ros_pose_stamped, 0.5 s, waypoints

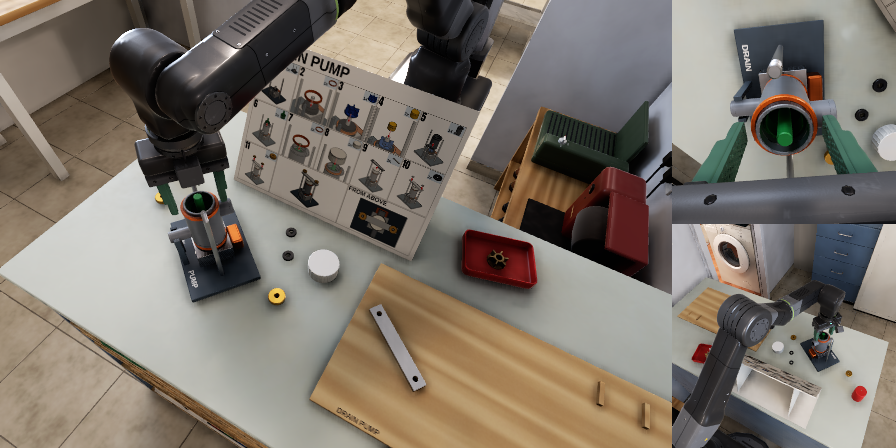R 699 -194 157, 0 0 -100, -80 60 0, 66. Base. Camera 962 153 646, -55 -22 -80, -48 88 9
pose: {position: {x: 0.6987, y: -0.1938, z: 0.1571}, orientation: {x: 0.447, y: -0.895, z: 0.000, w: 0.002}}
gripper: {position: 0.0660}
base: {forward: 0.0000, left: 0.0000, turn_left: 0.000}

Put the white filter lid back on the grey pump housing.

pose: {position: {x: 0.6918, y: -0.1763, z: 0.1809}, orientation: {x: 0.447, y: -0.895, z: 0.000, w: 0.002}}
